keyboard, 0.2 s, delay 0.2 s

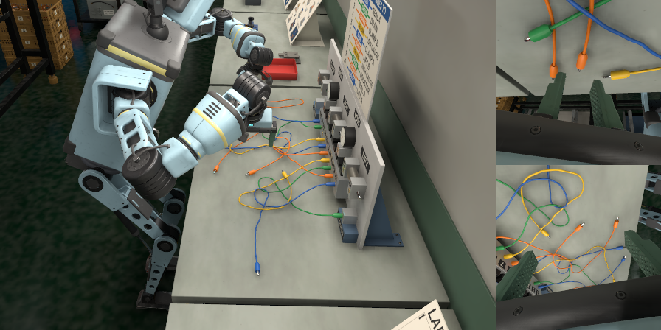R 20 674 997, 0 94 34, -100 0 0, 110. L -25 852 1639, -45 86 23, -47 -1 -88, 32. Base. Camera 912, 1 60 80, 100 -2 0

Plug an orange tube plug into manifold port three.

L> a3 f11 w1 q1 x3
